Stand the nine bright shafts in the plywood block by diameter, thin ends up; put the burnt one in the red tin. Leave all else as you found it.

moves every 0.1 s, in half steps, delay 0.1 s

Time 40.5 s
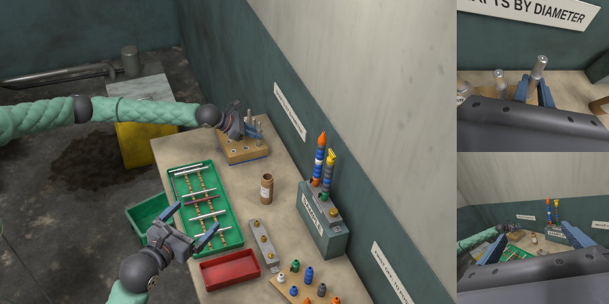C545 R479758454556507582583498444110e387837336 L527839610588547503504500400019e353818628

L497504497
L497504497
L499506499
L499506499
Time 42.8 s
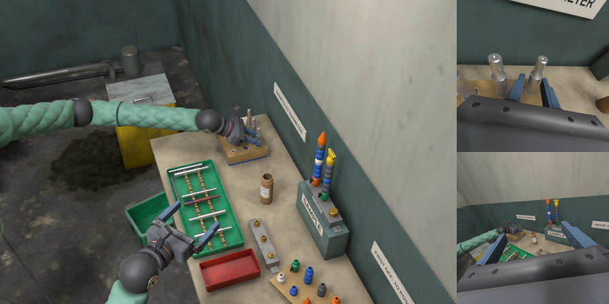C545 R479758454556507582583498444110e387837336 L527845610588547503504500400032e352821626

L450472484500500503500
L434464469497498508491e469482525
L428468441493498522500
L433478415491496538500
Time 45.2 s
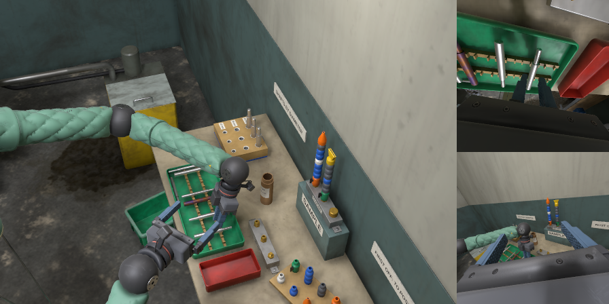C545 R479758454556507582583498444110e387837336 L487848514473594479530488405023e399807598

hold
hold
L494506497
L492518494
L488528492
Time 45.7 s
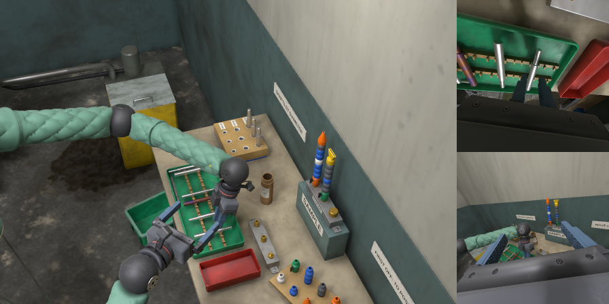C545 R479758453556507582583498444110e387837336 L487849514473594479530488405023e398808598

L486534491
L486532491
L488526492
L492516494
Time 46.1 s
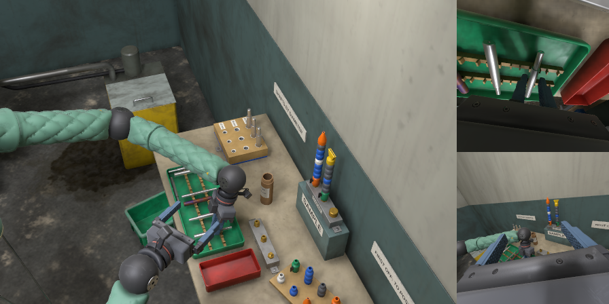C545 R479758454556507582583498444110e387837336 L484857512473594479530488405023e396811598

L494510497500500500493
L496504498
hold
hold
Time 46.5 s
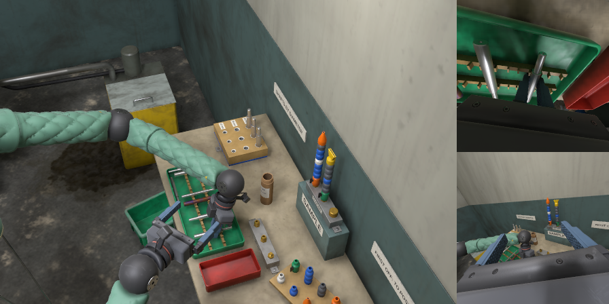C545 R479758454556507582583498444110e387837336 L483860512473594479530488405016e396812598

L499498499500500500484
hold
L497494500
L499484501
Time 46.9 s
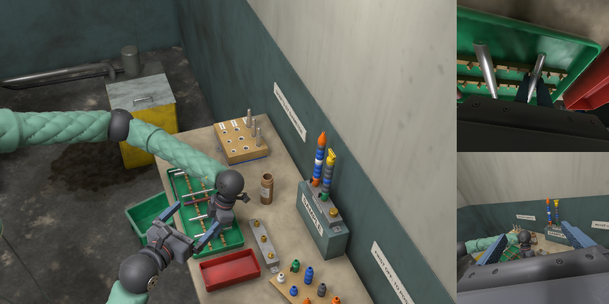C545 R479758454556507582583498444110e387837336 L483860512473594479530488405015e396812598

L500468506
L503446524502500496500
L508432550503500489500
L515434581505502473500
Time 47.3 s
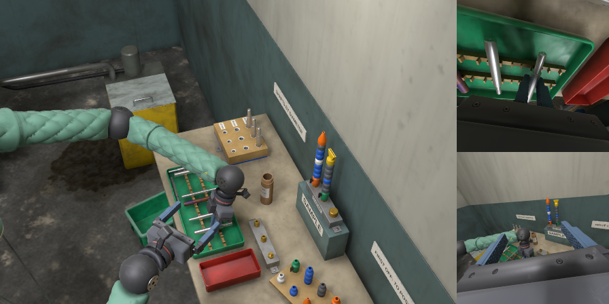C545 R479758453556507582583498444110e387837336 L484854514474594480530488405015e396810600

L519448604509504462500
L522456616511504455500
L523464617511502452500
L524470616512502454500
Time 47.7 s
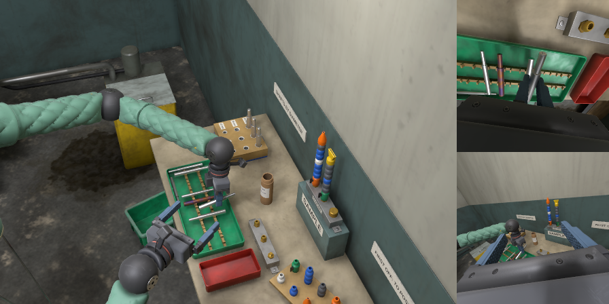C545 R479758454556507582583498444110e387837336 L489841539503599487523487404015e382799620

L526472620512504454500
L523474617511504452500
L523474617511502452500
L523476620511502452500
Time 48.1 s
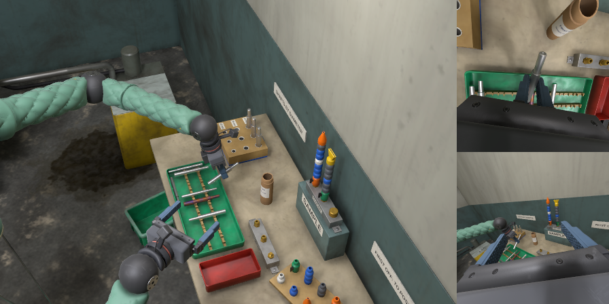C545 R479758454556507582583498444110e387837336 L494836565538592495516488402015e363793635

L524476619511504452500
L523478620512504451500
L521478619512504451500
L520480620511502452500e441486524
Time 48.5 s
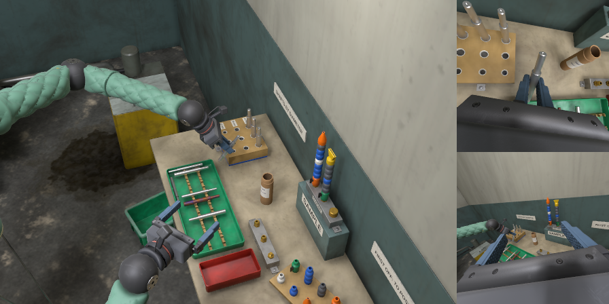C545 R479758454556507582583498444110e387837336 L499832589565576500510491401015e349789643

L521482621511502452500e450488519
L518486621511502452500
L516492613509502457500
L512502597507502466500e479546492
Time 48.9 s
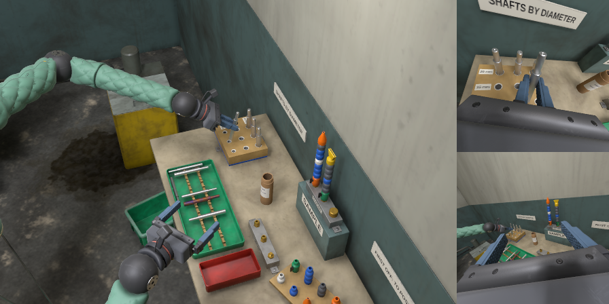C545 R479758454556507582583498444110e387837336 L504829615587549503506497400015e335785648

L509512578505502479500e491560484
L504516545502500490500e501554483
L499512517e506538486
L499504501e510528488
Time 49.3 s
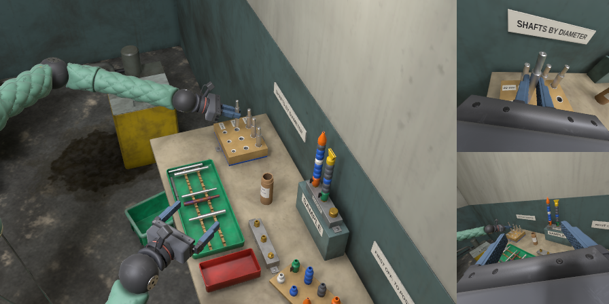C545 R479758454556507582583498444110e387837336 L507831633594533503503500400015e330794647

L497500497
hold
hold
L497496500
